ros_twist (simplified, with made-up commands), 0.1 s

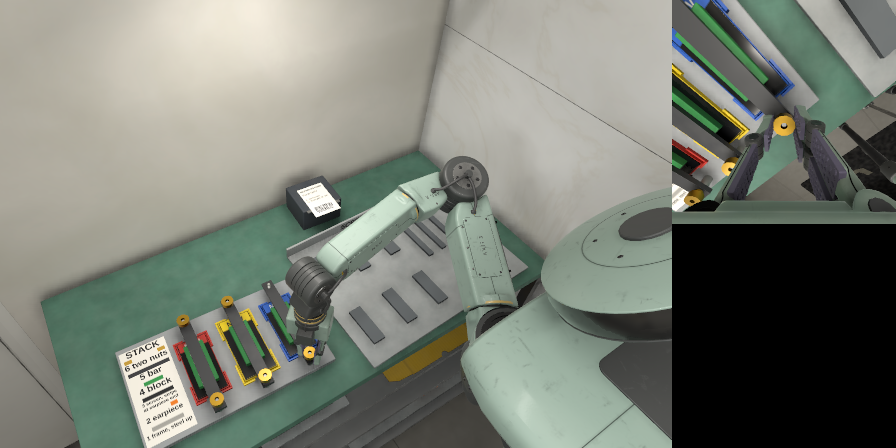R 509 216 65, 0 0 -100, -71 -71 0, 25. Base. Camera 61 479 1021, 56 -39 -73, -53 -84 4

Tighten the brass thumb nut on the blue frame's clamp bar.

twist: {linear: {x: -0.009, y: -0.002, z: 0.000}, angular: {x: -0.03, y: 0.00, z: -0.08}}
gripper: {position: 0.035}
cmd_vel: {linear: {x: 0.000, y: 0.000}, angular: {z: 0.00}}
